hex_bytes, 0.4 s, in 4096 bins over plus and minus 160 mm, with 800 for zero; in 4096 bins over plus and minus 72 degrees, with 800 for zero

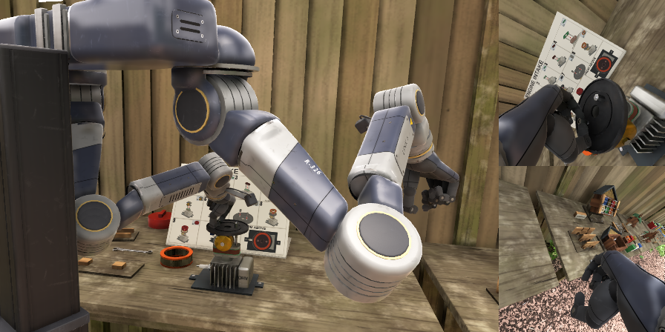R 341 222 735, 0 100 0, 86 0 51, 11, tips 17 29 107, 18 66 108, 6 44 74, -10 40 66, -21 39 59. L -79 365 1046, -29 93 25, -38 13 -92, 1, tips 17 -34 107, 19 -56 109, 7 -44 66, -10 -42 59, -21 -41 53. Base. Camera 533, 1 18 98, 100 -3 0

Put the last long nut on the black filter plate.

800800800800800800E2B800800800800800800800800800800800800800800800800800800800800800E2A8008518027F778880280180F82280180081F7F980E819800800800
